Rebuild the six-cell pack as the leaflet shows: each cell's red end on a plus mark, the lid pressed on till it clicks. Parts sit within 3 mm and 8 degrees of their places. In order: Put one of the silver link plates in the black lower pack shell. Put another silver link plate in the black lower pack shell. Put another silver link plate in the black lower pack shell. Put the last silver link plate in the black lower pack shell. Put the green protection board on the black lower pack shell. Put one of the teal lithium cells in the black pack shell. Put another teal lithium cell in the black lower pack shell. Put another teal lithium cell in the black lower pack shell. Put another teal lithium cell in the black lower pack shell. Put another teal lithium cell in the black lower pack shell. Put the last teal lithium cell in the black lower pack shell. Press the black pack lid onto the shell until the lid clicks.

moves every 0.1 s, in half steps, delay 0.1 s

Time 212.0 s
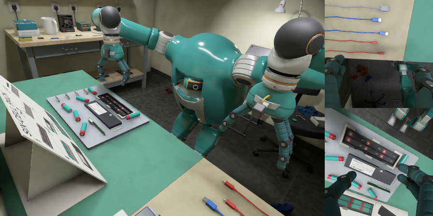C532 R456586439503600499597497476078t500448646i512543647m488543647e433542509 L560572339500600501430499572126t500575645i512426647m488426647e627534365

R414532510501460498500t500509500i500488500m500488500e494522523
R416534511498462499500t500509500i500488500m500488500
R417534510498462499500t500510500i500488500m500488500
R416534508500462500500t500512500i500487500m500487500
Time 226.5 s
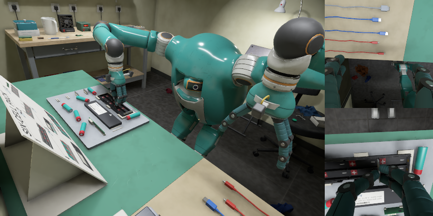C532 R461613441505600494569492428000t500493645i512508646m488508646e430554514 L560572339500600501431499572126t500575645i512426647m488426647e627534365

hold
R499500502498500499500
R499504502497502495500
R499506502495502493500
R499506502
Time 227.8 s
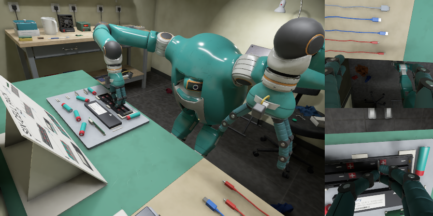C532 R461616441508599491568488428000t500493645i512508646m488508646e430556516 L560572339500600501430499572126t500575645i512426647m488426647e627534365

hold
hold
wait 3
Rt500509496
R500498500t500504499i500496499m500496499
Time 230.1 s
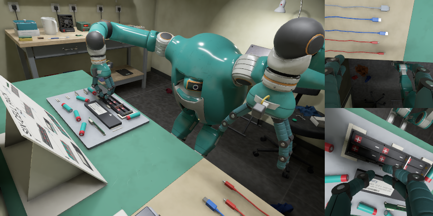C532 R442609449511599497596489473013t500484646i512515646m488515646e430554524 L560572339500600501430499572126t500575645i512426647m488426647e627534365

R400500540500414503500e503496518
R400500540499412504500e503498515
R404502538499414504500
R418502534499428504500
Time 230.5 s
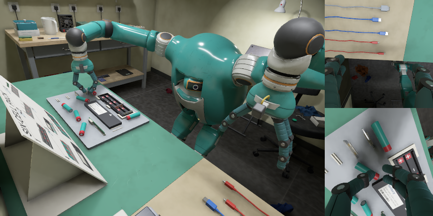C532 R421609458508600504593491535013t500484646i512515646m488515646e431554528 L560572339500600501430499572126t500575645i512426647m488426647e627534365

R436504525500444503500
R458510517499462502500
R475516508499478502500
R489514504499490502500
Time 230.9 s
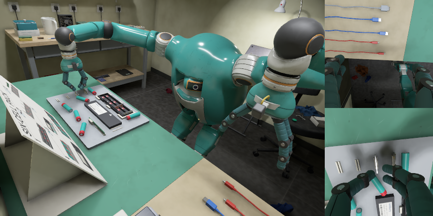C532 R408611463506600505574492567014t500484646i512515646m488515646e431556529 L560572339500600501430499572126t500575645i512426647m488426647e627534365

R498510499
hold
hold
R500500500
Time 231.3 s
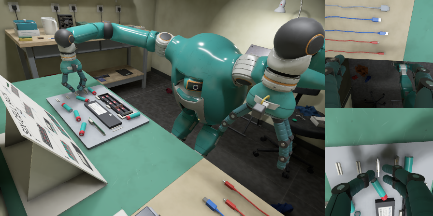C532 R408613463505600505572493569014t500484646i512515646m488515646e431556529 L560572339500600501430499572126t500575645i512426647m488426647e627534365

hold
R500502500
R500508503
R500516503
R502518501502498501500
R500518500t500505500i500496500m500496500
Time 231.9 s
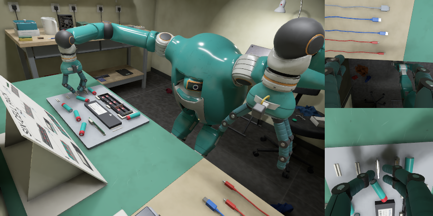C532 R408614463505600505572493569014t500484646i512515646m488515646e431557529 L560572339500600501430499572126t500575645i512426647m488426647e627534365

R500516500500500500500
R500510500t500505500i500495500m500496500
R500504500t500506500i500495500m500495500
Rt500505500i500495500m500495500
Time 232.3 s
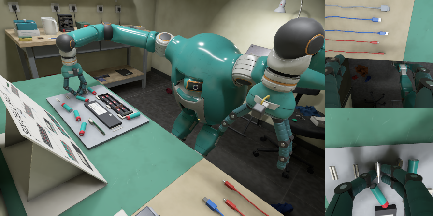C532 R408617463505600506572492569006t500488646i512511646m488511646e431558529 L560572339500600501431499572126t500575645i512426647m488426647e627534365

Rt500505500i500495500m500495500
Rt500501500i500499500m500495500
Rt500505497i500497498m500497498
Rt500510495i500494497m500495497
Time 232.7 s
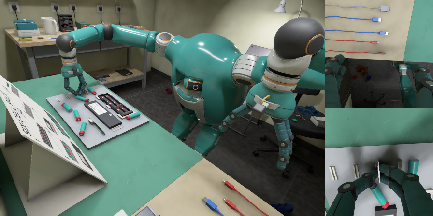C532 R408617463505600506572493569000t500491647i512508647m488508647e431558529 L560572339500600501430499572126t500575645i512426647m488426647e627534365

Rt500514493i500491496m500493496
R500490500t500512494m500492496
R503478500500502500500
R513466497500512500500
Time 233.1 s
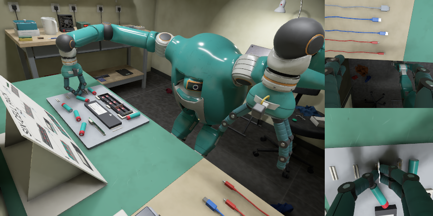C532 R408617463505600506572493569000t500493645i512508646m488507646e431558529 L560572339500600501430499572126t500575645i512426647m488426647e627534365

R524462496500526500500
R540472492500544500500e502482507
R557486487500560500500e502486510
R570496485500574500500e504492508
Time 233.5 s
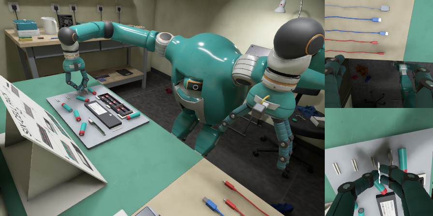C532 R413610462506600504584493554000t500493645i512508646m488507646e431555530 L560572339500600501430499572126t500575645i512426647m488426647e627534365

R575498484498582499500e504492508
R578498484500586497500e502494510
R578500484500586497500e502494504
R578500484498586499500e502492501
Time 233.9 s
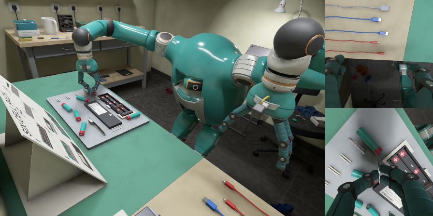C532 R429609458507600500600493499000t500493645i512508646m488507646e432553532 L560572339500600501431499572126t500575645i512426647m488426647e627534365

R577502485500584500500e499496494
R565504486501574498500e498500490
R551508488500558497500e498500490
R533514494498538499500
